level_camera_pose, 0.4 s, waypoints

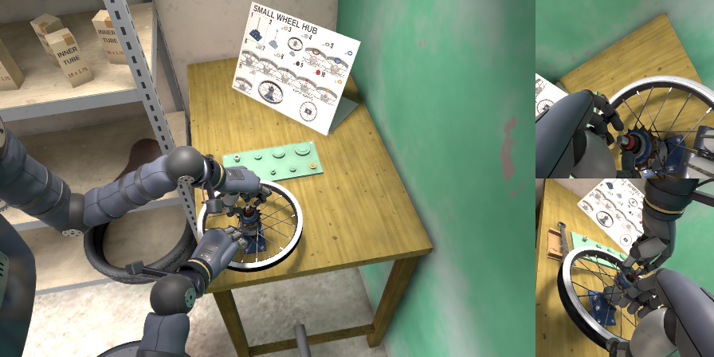R -149 782 434, 13 94 32, 36 -34 87, 40, tips 15 20 124, 21 75 125, 4 74 126, -12 75 122, -27 77 109. L -96 780 547, 0 100 -2, -91 -1 -42, 16, tips 17 -25 106, 17 -69 108, 7 -44 72, -10 -41 61, -21 -39 57. Base. Camera 897, -5 77 63, 100 6 0
R463696359513594532536466587040t500500500i500500500m500500500r500500500l500500500 L476695387500600498409499458016t500500500i500500500m500500500r500500500l500500500 B500500500

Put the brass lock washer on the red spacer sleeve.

Rt500499500r500499500 L476692392500600498409499459016t501501501m500500501r500500504l501501502
